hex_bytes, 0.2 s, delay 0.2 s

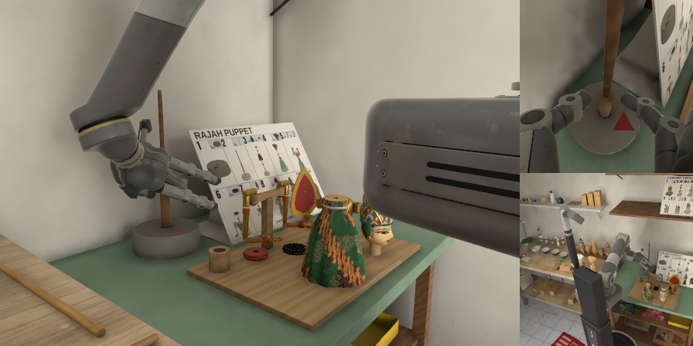R -221 212 873, 13 60 79, 99 0 -16, 39, tips 0 -33 176, 30 121 160, 0 30 178, -30 122 159. Base. Camera 347, 0 19 98, 100 0 0

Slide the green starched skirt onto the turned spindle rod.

803805774800800800BD28008008008008097F4800800800800800800800800800
